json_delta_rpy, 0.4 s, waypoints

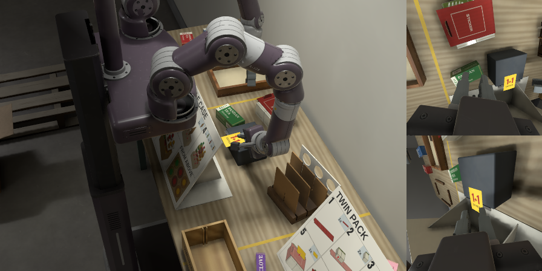R 309 -96 132, -11 77 -63, 10 -62 -78, 20. L 417 126 177, -6 -26 -96, -27 -93 27, 22. Base. Camera -158 -1161 1316, 21 67 -71, 95 -30 0

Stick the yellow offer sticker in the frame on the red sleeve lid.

{"right": {"position": {"x": -30.3, "y": 7.1, "z": -25.7}, "rotation": {"roll": 0.0, "pitch": 0.2, "yaw": 0.3}}, "left": {"position": {"x": 9.4, "y": 11.5, "z": 0.9}, "rotation": {"roll": -0.3, "pitch": 1.2, "yaw": 11.1}}}
